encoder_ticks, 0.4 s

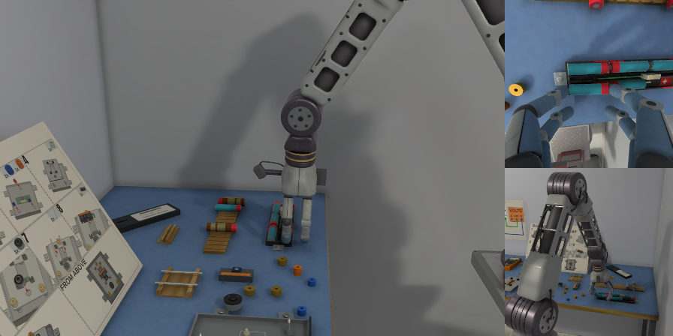R joints 17 26 122 -12 29 85, 749 -160 30, 3 -12 -99, -2 -99 12, 58, tips 18 -37 147, 18 38 147, -18 33 146, -18 -32 146. Torso joints 332. Base. Camera 746 833 492, 9 -94 -32, -100 -9 0
2239,2341,3438,1907,2378,3012,58,18,-37,147,18,38,147,-18,33,146,-18,-32,146,332,0,0,2048

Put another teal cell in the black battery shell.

2239,2341,3438,1908,2378,3012,64,18,-40,147,18,41,147,-18,39,147,-18,-39,147,332,0,0,2048
